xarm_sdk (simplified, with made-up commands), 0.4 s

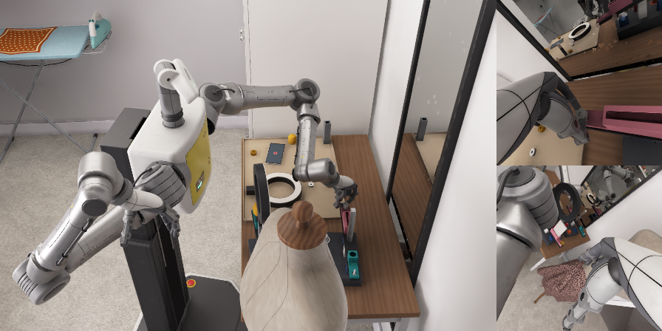R 129 -427 570, -3 -23 -97, 76 63 -17, 104, tips 9 -10 133, 25 112 135, 7 113 135, -11 113 131. L 594 202 134, 1 -5 -100, -71 -71 3, 8, tips 17 -34 122, 18 -69 124, 7 -48 72, -11 -45 65. Base. Camera 588 -1190 1515, -19 73 -65, 98 22 -4
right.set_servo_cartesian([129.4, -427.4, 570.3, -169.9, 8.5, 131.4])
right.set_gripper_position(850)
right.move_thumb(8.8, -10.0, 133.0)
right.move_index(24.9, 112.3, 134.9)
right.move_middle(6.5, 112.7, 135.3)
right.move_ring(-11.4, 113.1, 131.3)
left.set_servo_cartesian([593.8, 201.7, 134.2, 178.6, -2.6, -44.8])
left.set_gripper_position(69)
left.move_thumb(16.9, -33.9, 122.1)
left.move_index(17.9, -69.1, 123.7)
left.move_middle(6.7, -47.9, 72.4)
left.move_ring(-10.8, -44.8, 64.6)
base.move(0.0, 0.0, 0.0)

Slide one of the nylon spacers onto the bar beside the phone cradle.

right.move_thumb(8.8, -9.9, 133.1)
right.move_index(24.9, 112.2, 134.9)
right.move_middle(6.5, 112.7, 135.4)
right.move_ring(-11.4, 113.0, 131.4)
left.set_servo_cartesian([593.5, 200.8, 125.5, 178.6, -2.6, -44.8])
left.set_gripper_position(0)
left.move_thumb(17.0, -37.2, 121.2)
left.move_index(18.1, -65.9, 122.6)
left.move_middle(6.8, -48.0, 71.8)
left.move_ring(-10.8, -44.7, 64.7)
base.move(0.0, 0.1, 0.0)
